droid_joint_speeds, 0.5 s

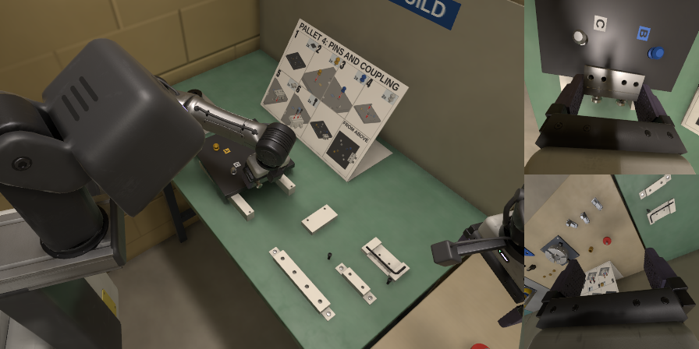R joints 107 12 -93 62 -75 99 -129, 624 -55 345, 0 0 -100, 0 100 0, 94. L joints 56 68 -67 112 65 -103 -34, 430 436 76, -10 33 -94, 96 27 0, 80. Torso joints 375. Base. Camera 258 -191 847, 17 62 -77, 96 -27 0

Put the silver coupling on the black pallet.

[0.00, 0.00, 0.00, 0.00, 0.00, 0.00, 0.00, 0.00, -0.04, -0.01, -0.02, -0.04, -0.04, 0.06, -0.01, 0.26, 0.000, 0.000, 0.000, 0.000]
